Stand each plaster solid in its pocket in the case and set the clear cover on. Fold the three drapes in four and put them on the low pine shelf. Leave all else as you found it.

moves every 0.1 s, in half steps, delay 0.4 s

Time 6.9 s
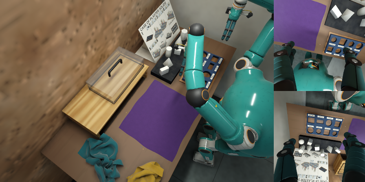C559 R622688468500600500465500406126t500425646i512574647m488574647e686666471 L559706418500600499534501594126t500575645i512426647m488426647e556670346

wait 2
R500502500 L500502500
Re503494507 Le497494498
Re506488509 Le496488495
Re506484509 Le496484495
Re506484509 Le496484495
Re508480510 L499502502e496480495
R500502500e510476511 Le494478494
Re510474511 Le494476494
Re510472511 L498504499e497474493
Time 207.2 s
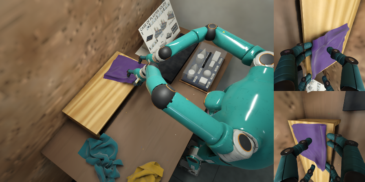C559 R500737444451582531569558456040t500471645i512528647m488528646e595685459 L483738415451582530431442543040t500529645i512472646m488472646e519649334

R508482497498500497500 L507482493498500497500
R508482497497500495500 L506480494498500497500
R508480497 L506480494497500495500
R508480497498500497500 L507480496
R508482497500500496500 L506480494498500497500
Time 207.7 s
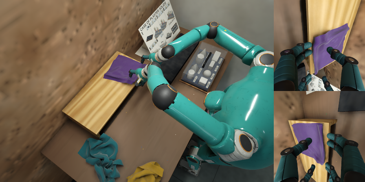C559 R504734442452583530570556456040t500471645i512528647m488528646e597683461 L486735412453583530430444544040t500529645i512472646m488472646e520645332

R508482497500500496500 L506482494497500495500
R508482497498500497500 L506482494
R506484498498500497500 L504486495499500498500
R503488498 L503490498497500499500
L502494499
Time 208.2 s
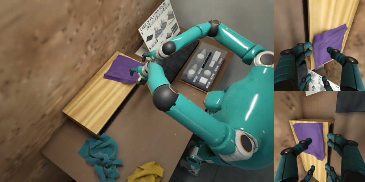C559 R506728441455585528572553455040t500471645i512528647m488528646e597680461 L488729410456585528428448545039t500529645i512472646m488472646e520642329

hold
hold
R493498500502500503500t500495500i500505500m500504500 L499498491501500497500
R484496501504500507500t500487500i500513500m500513500 L500498481
R473494503506500510500t500479500i500521500m500520500 L501496468499500498500
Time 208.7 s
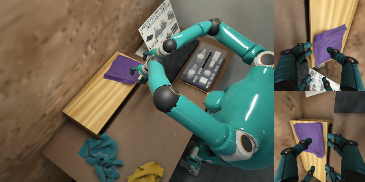C559 R508725440457586527573550454040t500471645i512528647m488528646e597678461 L489726409458587527427450546039t500529645i512472646m488472646e520641327

R467492504509500514500t500475500i500525500m500526500 L501496461498500497500
R464490504509500518500m500519500 L500494460498500497500
R466492503509500518500e490498492 L499496458498500497500e499484468
R465492505511500517500t500496500 L501494457498500497500
R464490504511500517500 L502494458498500497500
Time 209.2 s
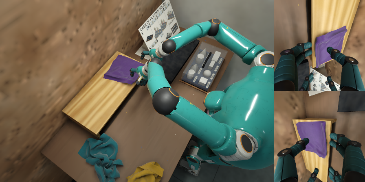C559 R504724441453583529571555456063t500459645i512539647m488539647e596678460 L489725405459587526426451546039t500529645i512472646m488472646e519639323

R463492502510500515500 L501496457
R464492504510500515500 L502494458498500497500
R464490504509500518500 L502494458498500497500
R464492504511500517500 L502494458498498497500
R464494506511500517500 L502496458498498497500
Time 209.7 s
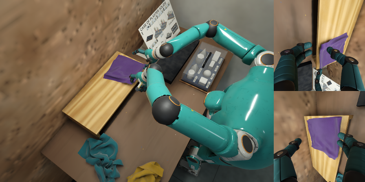C559 R494721442441572537561570462099t500441646i512557647m488558647e593678457 L490724394462589525425454547039t500529645i512472646m488472646e518636313

R464496506510500515500 L504496457498500497500
R462500507506500513500 L505498459497500495500
R460502509505500511500 L508498460496500493500
R461504513505500508500 L509500461495500492500
R460506511504500507500 L509498461495500492500
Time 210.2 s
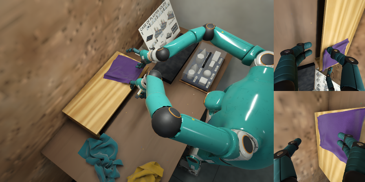C559 R484719444431558543549581469100t500441646i512557647m488558647e589681454 L490722382464590523423457547039t500529645i512472646m488472646e518634302

R460508511503500505500 L511500462493500493500e503498472
R463508512503500505500 L511500462493500493500e505496471
R462506515504500507500 L511500462495500492500e505498471
R461508513504500507500 L511500462495500492500
R461510510504500507500 L513502461495500492500
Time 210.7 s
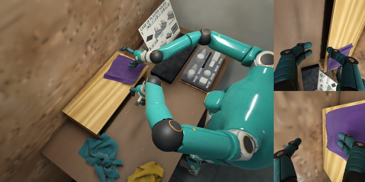C559 R474719446427550546542587473100t500441646i512557647m488558647e584685448 L492722372469593521421463549039t500529645i512472646m488472646e518634292

R466508510504498507500 L514500463496500493500
R477514508e487502473 L516504462495500492500
R489518505501500502500e490498480 L517506463495500492500e501512468
R496516500e495500489 L518508465495500492500e497520466
R500524500e497506495 L518512465495500492500e498520471
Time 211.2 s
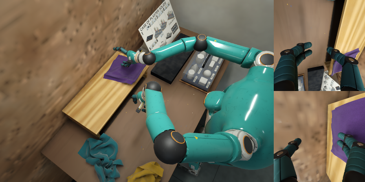C559 R462721450424543548536590477100t500441646i512557647m488558647e578688440 L496722360477596515418472551039t500529645i512472646m488472646e519634283

R498516501e498504497 L515508472496500493500
R500512500 L513504483
L506502491499500498500
R500502500
hold
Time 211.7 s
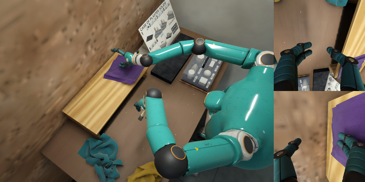C559 R458726451423541548535591478100t500441646i512557647m488558647e576689435 L501724349484598511417481552039t500529645i512472646m488472646e520637274

L500500500
hold
hold
hold
R500504500
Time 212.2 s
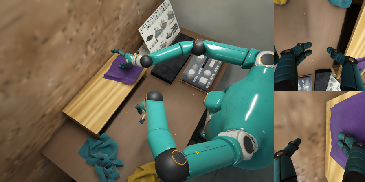C559 R458727452423541548535591478100t500441646i512557647m488558647e576690435 L503724347486599510416483552039t500529645i512472646m488472646e520638272

R500506500
R500506500
R500506500
R500506500
R500506500
R500506500
R500506500e499492498
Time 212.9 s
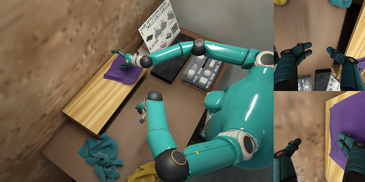C559 R458728452423541548535591478100t500441646i512557647m488558647e576690435 L503724347486599510416483552039t500529645i512472646m488472646e520638272

R500506500e496488498
R500504500e499494498
R500506500
R500500500i500501500
Ri500502500
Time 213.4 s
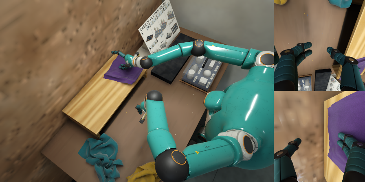C559 R458730451423541548535591478100t500441646i512557647m488558647e576690434 L503724347486599510416483552039t500529645i512472646m488472646e520638272

Rm500502500
hold
Ri500503500m500502500
hold
R501500502
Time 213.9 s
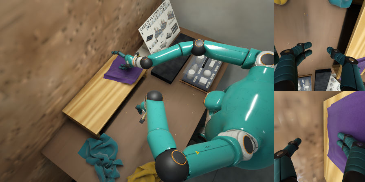C559 R458730451423541548535591478099t500441646i512557647m488557647e575689434 L503724347486599510416483552039t500529645i512472646m488472646e520638272

R502500503i500502499
R502502506
R503502508i500502499
R504500510m500502499
R503500508
R502502506
R504502507
